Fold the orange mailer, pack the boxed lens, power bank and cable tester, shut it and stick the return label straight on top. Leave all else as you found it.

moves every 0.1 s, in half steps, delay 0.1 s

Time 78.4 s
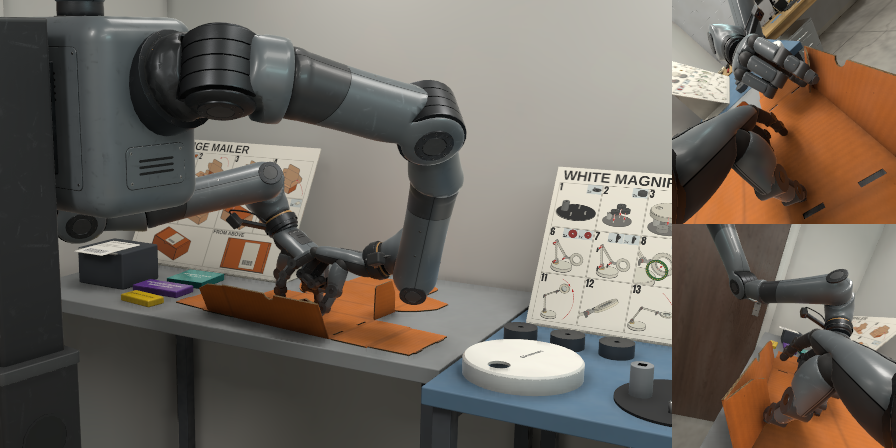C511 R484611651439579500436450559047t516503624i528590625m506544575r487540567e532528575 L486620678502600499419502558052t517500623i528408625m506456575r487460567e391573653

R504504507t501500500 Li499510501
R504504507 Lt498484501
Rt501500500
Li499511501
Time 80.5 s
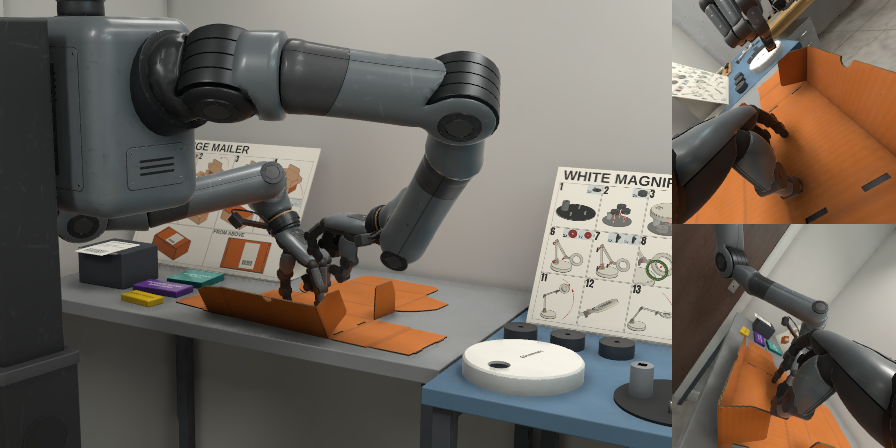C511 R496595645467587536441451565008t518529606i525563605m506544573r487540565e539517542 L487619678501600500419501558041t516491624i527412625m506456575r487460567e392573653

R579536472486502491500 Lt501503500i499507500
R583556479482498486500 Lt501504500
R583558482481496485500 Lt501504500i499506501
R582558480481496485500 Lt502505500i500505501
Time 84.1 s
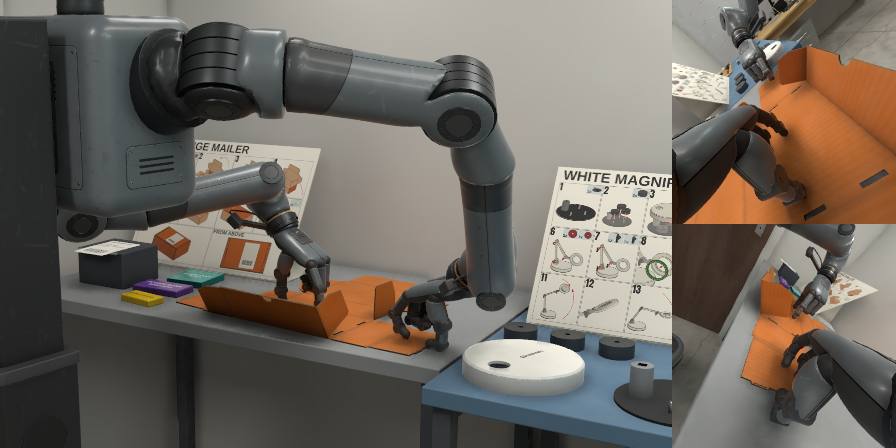C511 R533624631489598513434483573018t517522608i526569609m506544575r487540567e539519551 L487620678502600499419502558050t518499623i528409625m506456575r487460567e392572653

R494510511t501501499 Lt498495501
R492510512
R492508515t501502499 L493544504t498495501i500501501
Lt498494500
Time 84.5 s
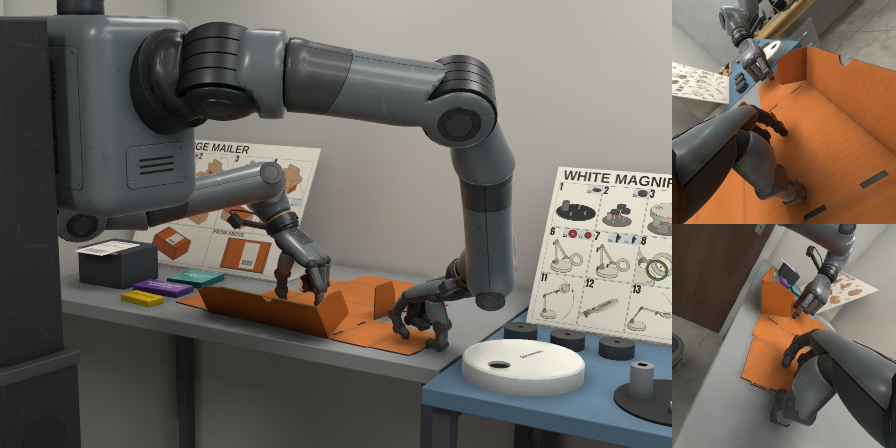C511 R533624631489599513434483573019t517521608i526569609m506544575r487540567e539519551 L487620678502600500419502558049t518499623i528409625m506456575r487460567e392572653

hold
Rt501504499
hold
R494504511t502505499
R492498510 Lt498494501i500502501
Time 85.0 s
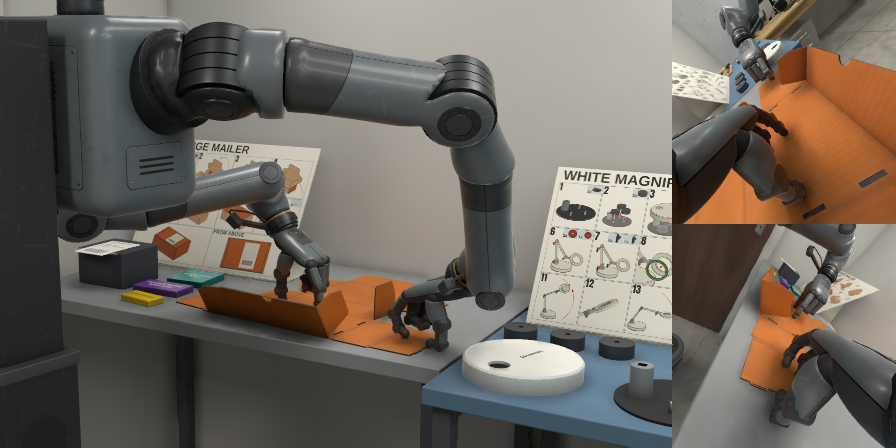C511 R533624631489599513434483573020t517521608i526569609m506544575r487540567e539519551 L487620678502600499419502558049t518498623i528409625m506456575r487460567e391572653

R492492510t502506498 L494544503
R491486511 Lt497494501i500503501
R489482512499500501500t503507497 Lt497494501
R488482516497500500500t503508497
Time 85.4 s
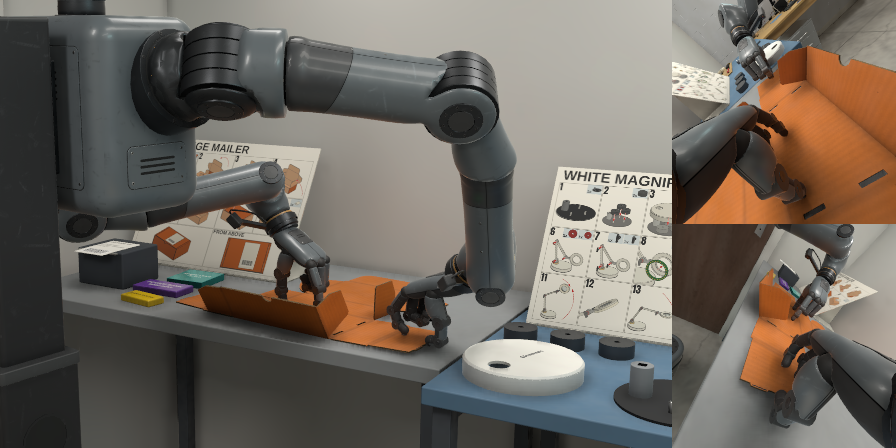C511 R533622631489599513433483573020t516520609i526569609m506544575r487540567e539517550 L487619678502600499419502558049t518498623i528409625m506456575r487460567e391572653

R484482518494500500500 Li500503500
R481480520494500500500t503509497 Lt497493500
R478480523494498500500t504509497
R475482523493500498500t504510497
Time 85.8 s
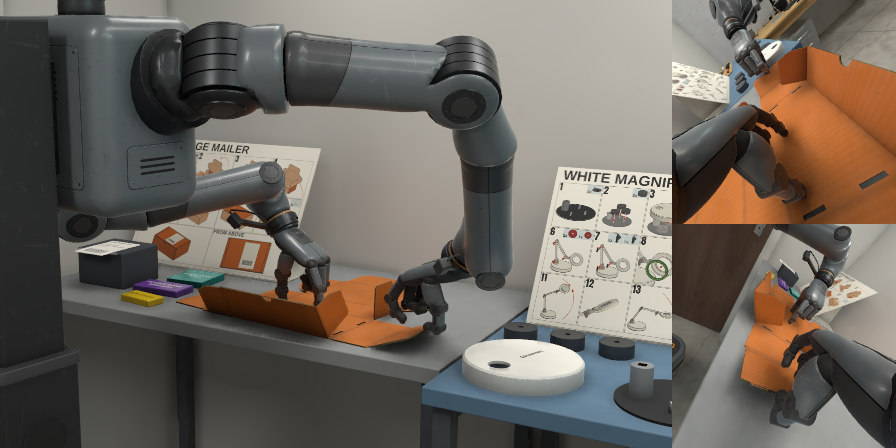C511 R532617632491599511433486573020t516520608i526569609m506544575r487540567e540513550 L487619678502600499419502558049t517498624i528409625m506456575r487460567e391572653

R470484527494500497500t504510497
R469486528496500498500t504510497
R466490528497500503500
R467494527501500504500 Lt497492501
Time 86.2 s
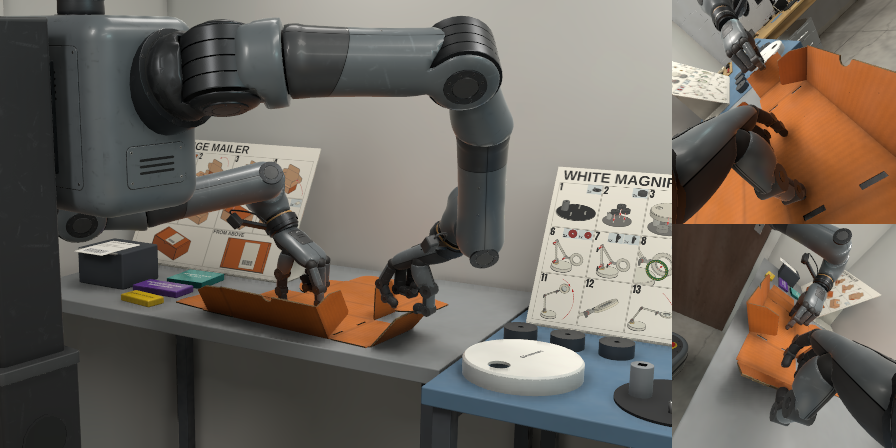C511 R528610635495600507433491574017t518524605i526569609m506544575r487540567e540507552 L487620678502600500418502558049t517498623i528409625m506456575r487460567e391572653

R472498525507500507500t502504502
R473500524509500510500t501500503 Li500504501
R475502523511500512500t500498504 Lt497493500i500505501
R476506521511500512500t500496504 L496546504
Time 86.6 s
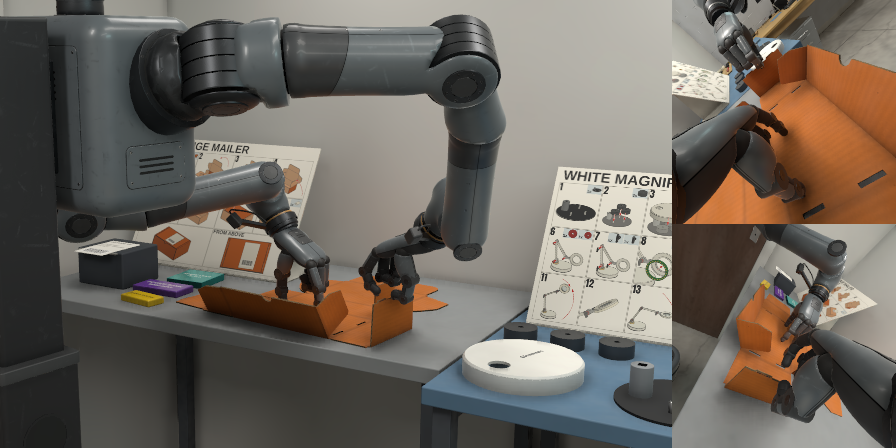C511 R521607640490599511433485573009t519531604i526569609m506544575r487540567e540508552 L486619678501600500418501558048t517497624i528408625m506456575r487460567e391572653

R477514526509500510500t500494504 Lt497494500i500506501
R474522528508500509500t499493503 L497544503
R480526526t499492503
R486528521t498492503
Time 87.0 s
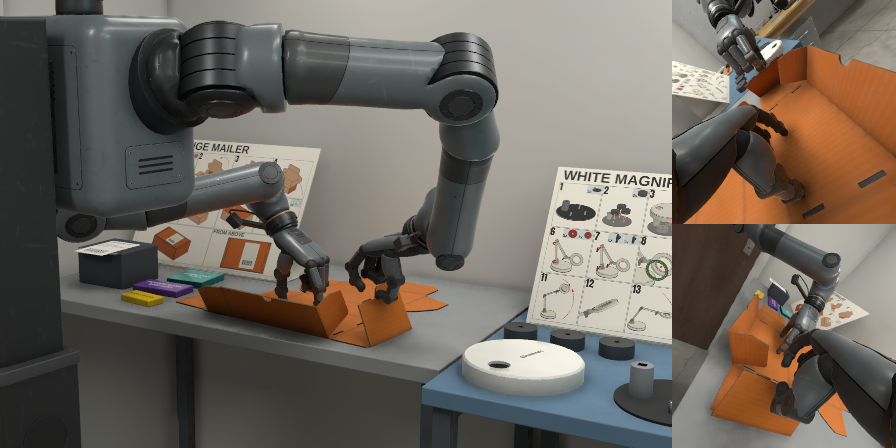C511 R514608644483597518434475571012t519529607i526569609m506544575r487540567e540513552 L487619678501600500418501558048t517497624i528408625m506456575r487460567e391572653

R489526521496502498500t499495501 Li500506500
R491526517492500494500t499497500 L494544503
R496518514t499499500 L493544504
Rt499500500
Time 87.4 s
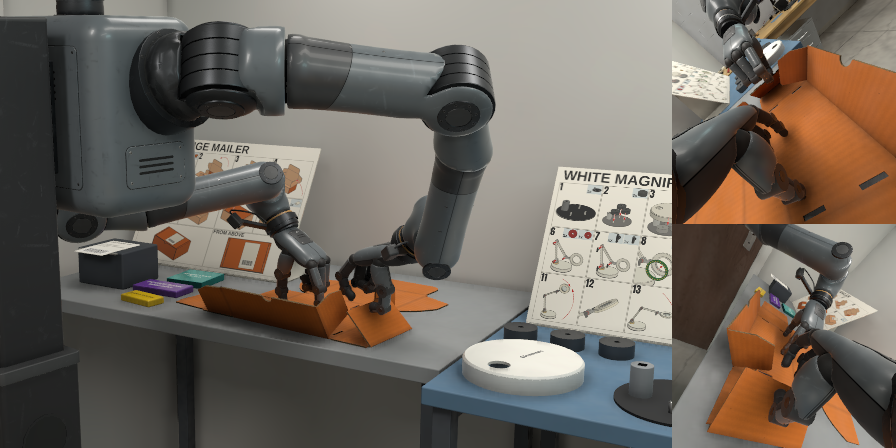C511 R510613647485598516434478572020t518520609i526569609m506544575r487540567e539516556 L487620678502600499418502558049t517499623i528409625m506456575r487460567e391572653

Rt499501500 Lt497492500
Rt499502499
Rt500504499i500497500
R508504503499498499500t500506499i499495500 Lt497491500
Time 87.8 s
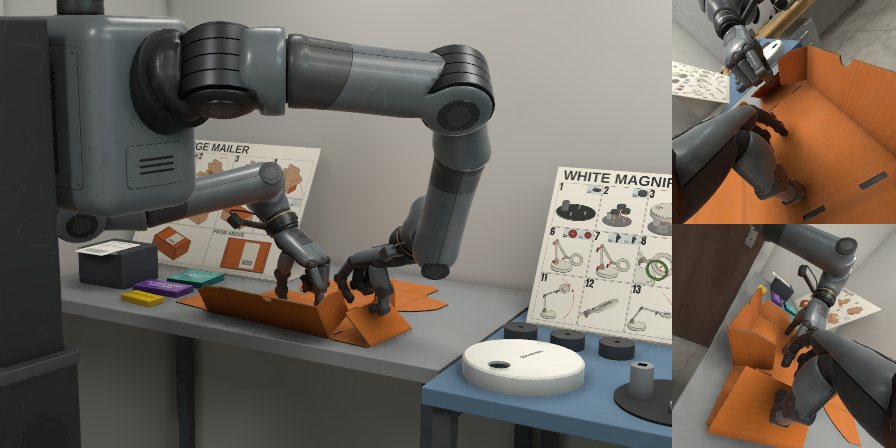C511 R510613647486598516434479572019t517521608i526569609m506544575r487540567e539516557 L487620678501600500418502558049t517499623i528409624m506456575r487460567e391572653

R513502499494496497500i500495500
R514502498494494497500i499495500 Li500507502
R513504499496494498500t500498500i499495500 Lt497491501
R516504499497494497500i500495500 Lt497491501
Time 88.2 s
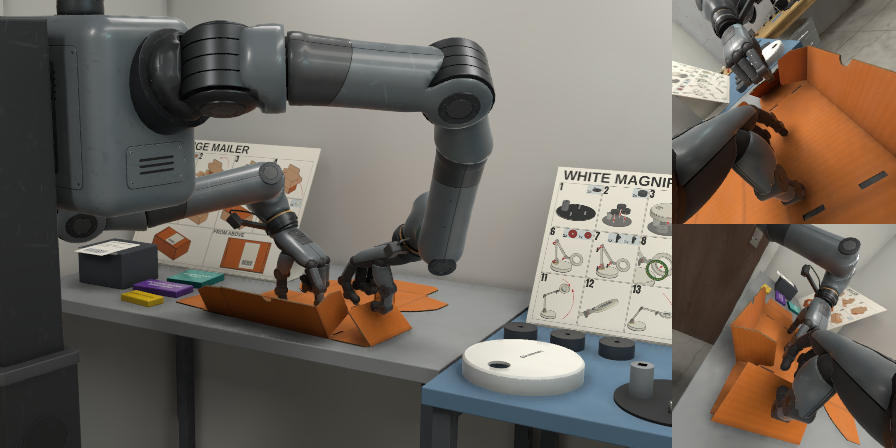C511 R512613645488598513431482570011t517526608i525563609m506544575r487540567e539514558 L487620678502600499418502558049t517498623i528409625m506456575r487460567e391572653

R517504498496494496500i499495500 Lt497491501
R516504497494494497500i499495500
R514502498494494497500i500495500
R514504498494494497500i499494500 Li499507500
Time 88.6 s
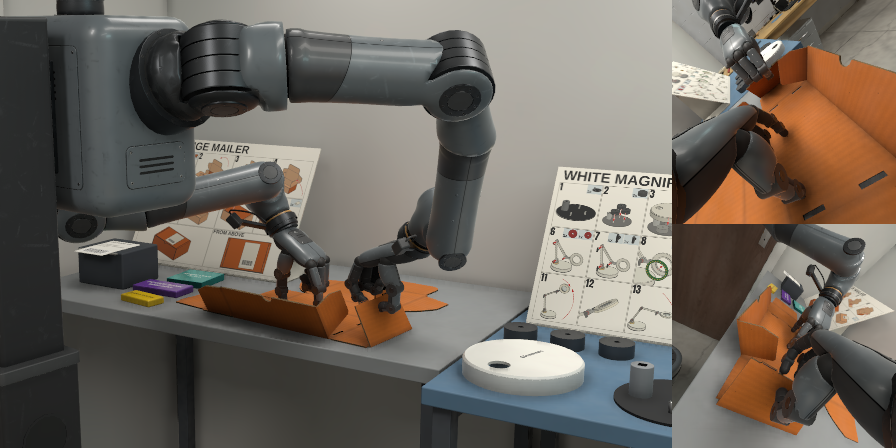C511 R515612644490599510427486567011t517523608i525557609m506544575r487540567e539512559 L487619678502600499418502558048t517498624i528409626m506456575r487460567e391572653

R516504499496494498500i499494500
R516504499496496498500t501503499i500498498r500500499 Li499508500
R514504498494498497500t501505499i500499497m500500498r500500498
R514506498496498496500t501507499i500498498m500500497r500500497
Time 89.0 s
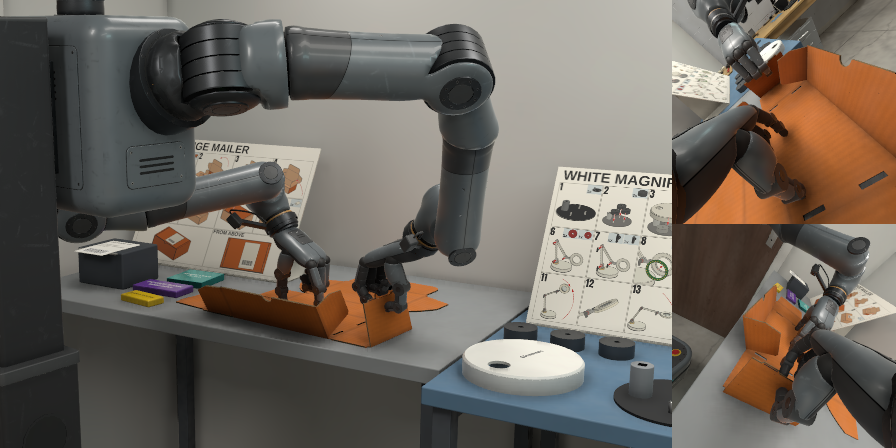C511 R517612642492599507425489565007t517524607i524552608m506544575r487540567e539510560 L487619678502600499418502558049t517498624i528409625m506456575r487460567e391572653

R514506498496500496500i500497499r500500497e498486507 Le499504496
R514506498494500497500t500505499i499496499m500500497
R513506499494500497500t500505498i499496499r500500498 Lt497490500
R516506499496500496500t501506498i500495499m500499497
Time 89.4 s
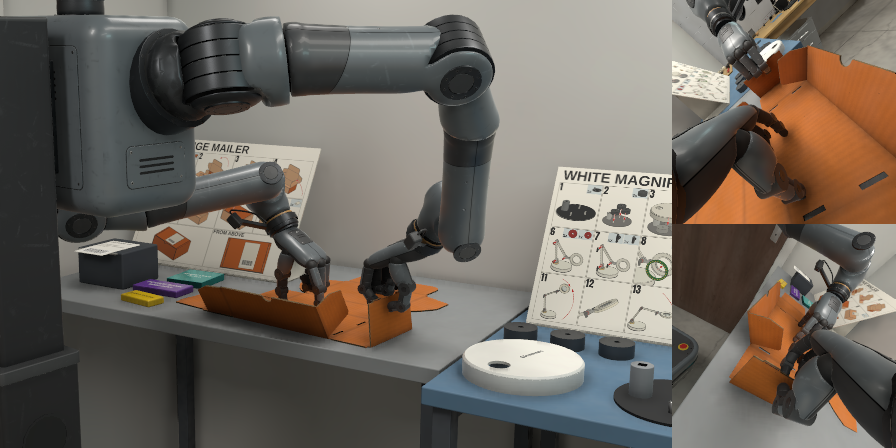C511 R520613640496600504424494565000t518530607i524548606m506545572r487540563e539507561 L487619678502600499418502558049t517498624i528409625m506456575r487460567e391572653

R516506499496500496500t501508498i500494498m500499498r500501498
R516506499494500497500t501509497i500494497
R513506499494500497500t501510497i500493496m500500499
R510506502t501511496m500500499r500500499
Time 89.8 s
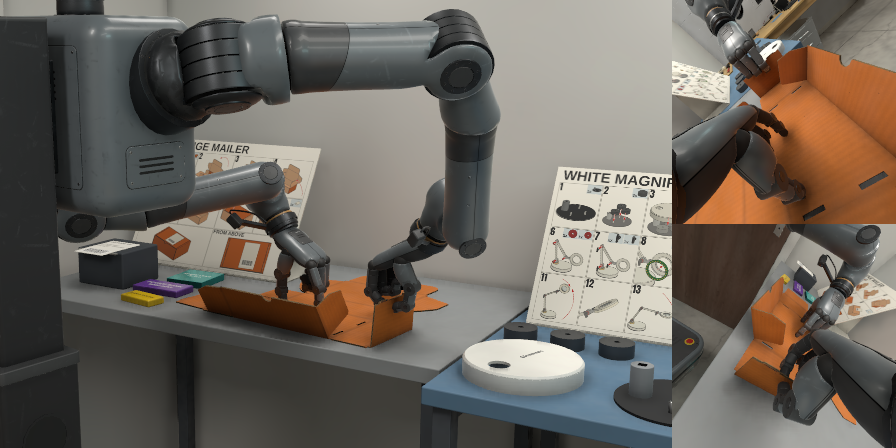C511 R522613638499600501424498565000t518531607i524546607m506544569r487541561e538505562 L487620678502600499418502558049t517498623i528409625m506456575r487460567e391572653

R507506505i499492494m500500498 Li499509500
Rt501512495i499491494r500500499
Li499509501
Rt501513494i499490493r500500499 Lt497489500
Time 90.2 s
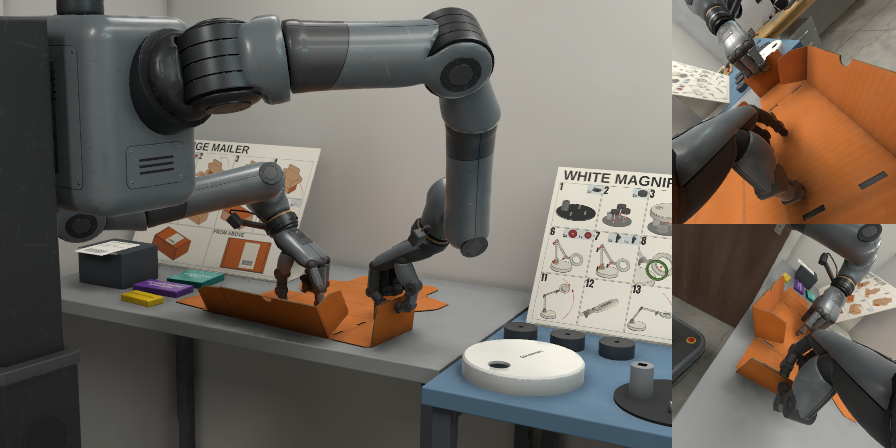C511 R523613638499600501424499565000t517532608i524547607m506544568r487541560e538505562 L487620678501600500418501558049t517498623i528409624m506456575r487460567e391572653

Li499510501
Rt502514494i499489492m500501499r500501499 Li499510501
hold
Rt502515493i499488491m500501498r500501499
Lt497489501i499511501
Rt502516492i499487490r500500499
R505504506499500499500
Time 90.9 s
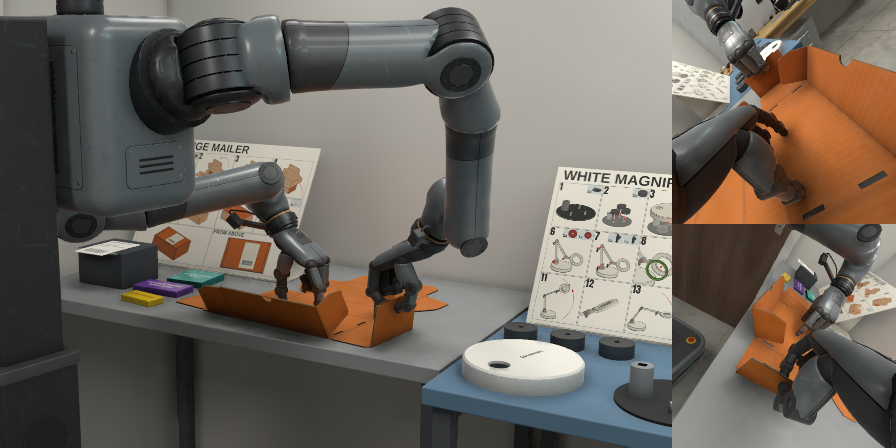C511 R523613638499600501424499565000t517532608i524547607m506545566r487542559e538505562 L487620678502600499418502557049t517498623i528409625m506456575r487460567e391572653

R498488510495500494500t503517491i499486489m500500499r500500499
R491472517488500489500e494464514 Li499511501
R482462522486500488500e490460522
R476460527485498486500e486452529
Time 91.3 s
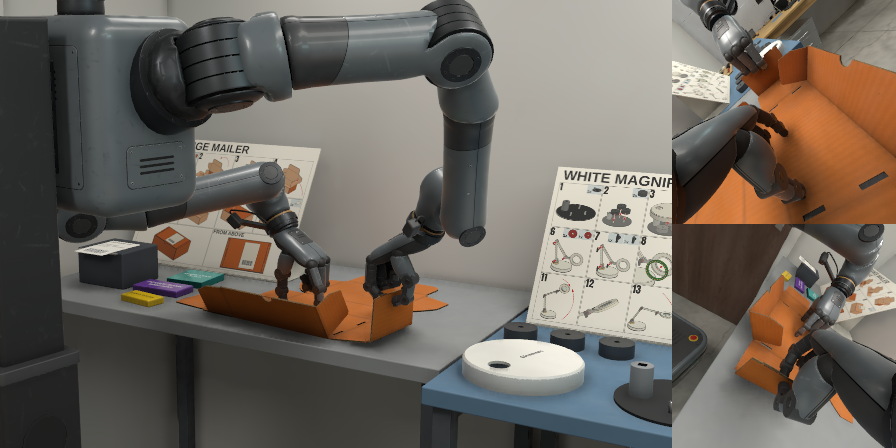C511 R521609639504600497425505565000t517532608i524547607m506545565r487542558e538501563 L487619678502600499418502558049t517498624i528409625m506456575r487460567e391572653

R472462528485498486500e481454539
R467468532488500487500e476456546
R463472536488500487500e473462548 Lt498488500
R461476538486500488500e470470554
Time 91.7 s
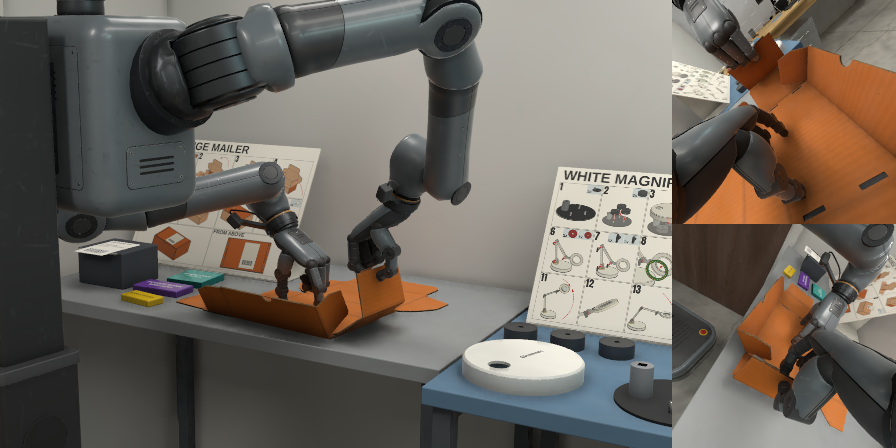C511 R515600643514598488426519564000t517533608i524547608m506545564r487542558e534491571 L487619678502600499418502558049t517498624i528410625m506456575r487460567e391572653

R458484540486500488500i499485487m500500499r500501499e467476556 Li499511500
R458490540488498489500e466482555
R463496536489498491500e472494547
R471502531493500493500e480502534
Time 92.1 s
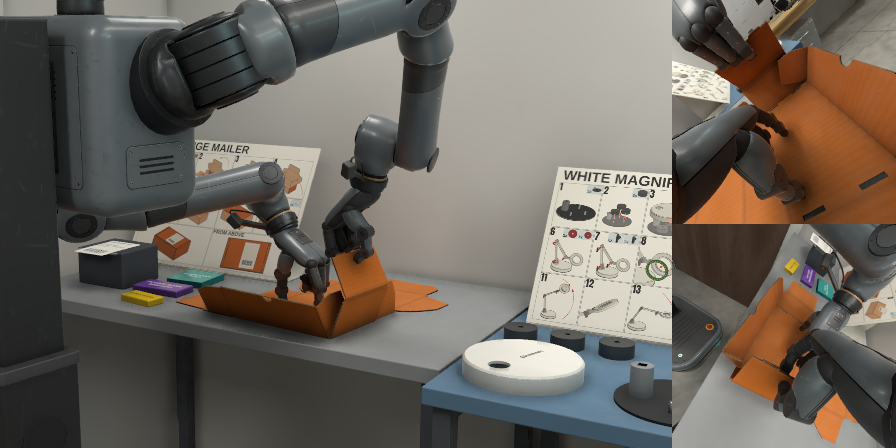C511 R506595650524595479428532562000t517533608i524547608m506545564r486543557e527485583 L487619678502600499418502558049t517498623i528410625m506456575r487460567e391572653

R486504521496500496500e489504518
Re497504506
hold
hold
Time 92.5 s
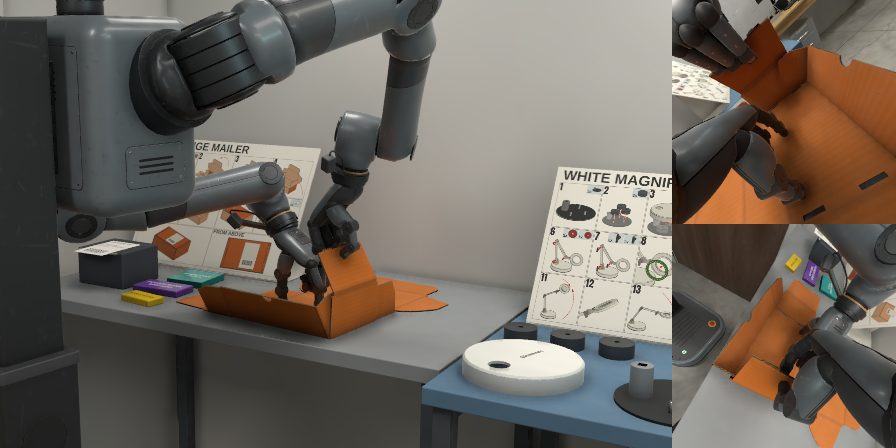C511 R501595653529593476430537561000t517533608i524547608m506545564r486543557e524485588 L487620678502600499418502558049t517498623i528409625m506456575r487460567e391573653

R505502506t502512495i499489491
R505496506t501504499i500496498
R505492506t500499500i500501500e509504489 Lt498487500
R505490506t500498500
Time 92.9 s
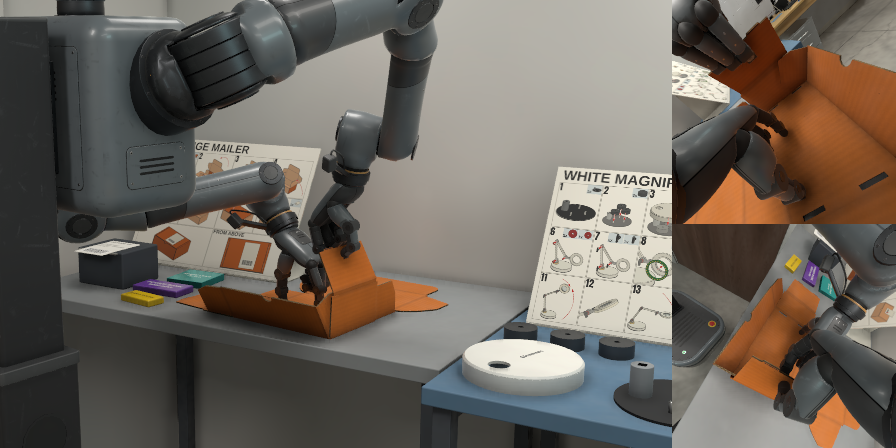C511 R502594653528593476430537561000t517533608i524547608m506545564r486543557e524485587 L487620678502600499418502558049t517499623i528409625m506456575r487460567e391573653

R507492505t500498499i500502500
R505494506t500498499i500502500 Li499512501
R505494506499500501500t500494500i501508501m500499502r500499502
R507494505t500490500i501516500m500500506r500498505 Lt499490501
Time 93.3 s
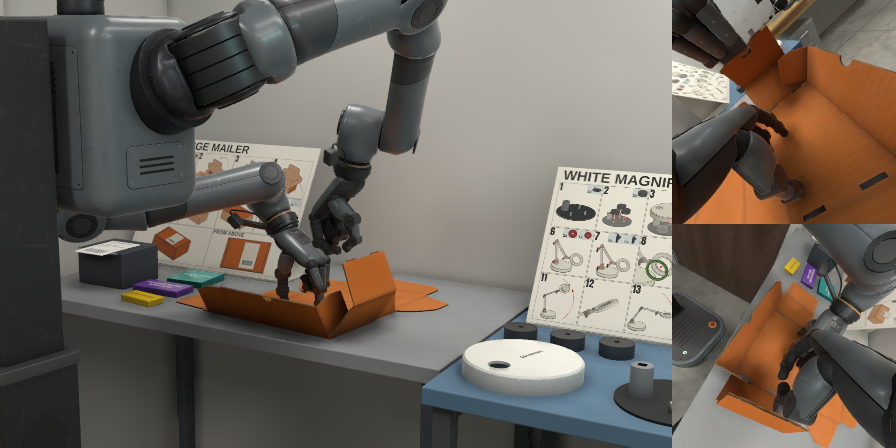C511 R502592653528593477430537561000t517530608i524549609m506545564r486543557e525485585 L487619678502600500418501558046t516495623i528410625m506456575r487460567e391572653

R507494505t500488500i502520500m500500506r500497507 Lt499492501i499511501
R503494506t500485506i502521500m500500506r500498507 Lt500494501
R498492510503498506500t500484513i502519506m500500505r500499505 Lt500496501
R495490512508496512500t500481515i502518513m500499505 L490542507t501497500
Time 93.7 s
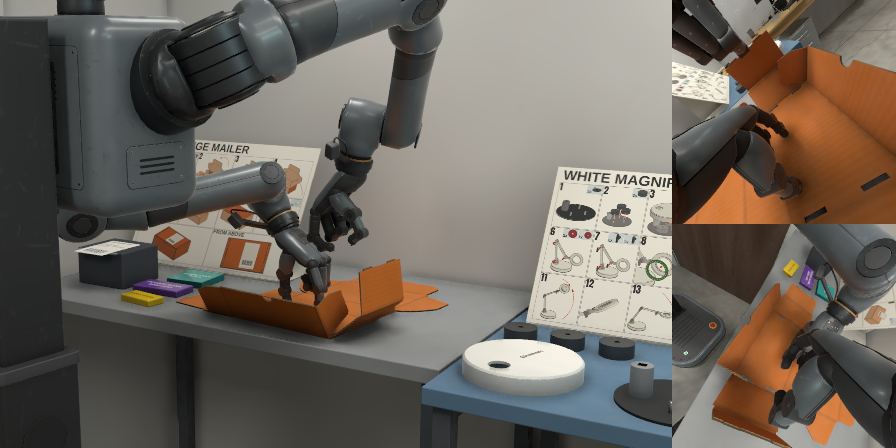C511 R502589652528593477429536561023t517517609i526569609m506544570r487540563e525483584 L487619678501600500419501558041t515491624i527411625m506456575r487460567e392572653

R492490512511494515500t500486510i501515515 L491524505t501498500i499509500
R489490515512494519500t500493503r500500501 L491504505t501500500
R485488516513494521500t500500501 L493492504t502501500
R479490513516494521500t500502500 L493478501t501504500i499506500
